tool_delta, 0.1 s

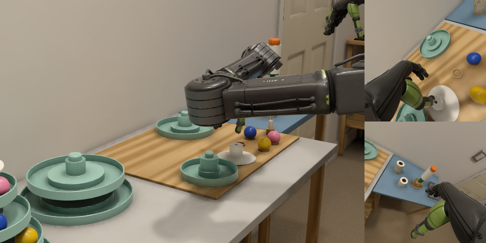R 495 249 1674, 0 100 0, -64 0 76, 96, tips 15 -12 123, 21 106 124, 4 106 125, -13 107 122, -28 104 102. L 124 453 1382, 0 100 0, 77 0 -64, 50, tips 15 -15 124, 23 -79 125, 6 -79 125, -10 -40 66, -21 -39 59. Base. Camera 543, 0 30 95, 100 -1 0

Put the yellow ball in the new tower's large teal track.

R500500500 L546528505500500502500t500500500i500500500m500500500r500500500l500500500 B500500500
